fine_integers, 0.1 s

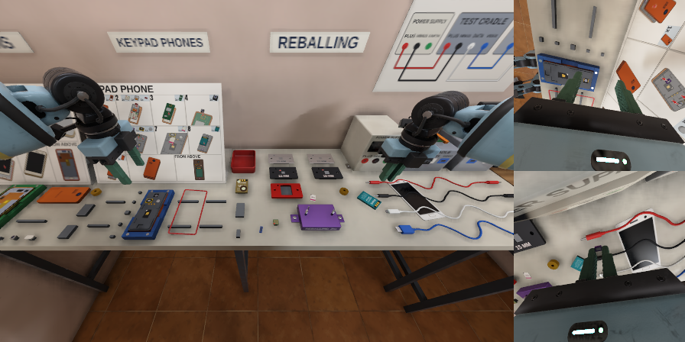R 568 -394 903, 1 0 -100, -5 -100 0, 11. L 546 337 952, 1 -1 -100, 100 0 1, 61. Base. Head 0 44. Camera 210 0 1274, 72 0 -70, 0 -100 0
56815,-39377,90340,31399,-858,126,1113,54568,33688,95211,22110,22194,0,6143,0,0,0,-17,7685

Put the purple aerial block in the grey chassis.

56106,-37217,93960,31412,-716,119,831,54552,33707,95147,22113,22196,-7,6143,-1,10,0,-31,7682
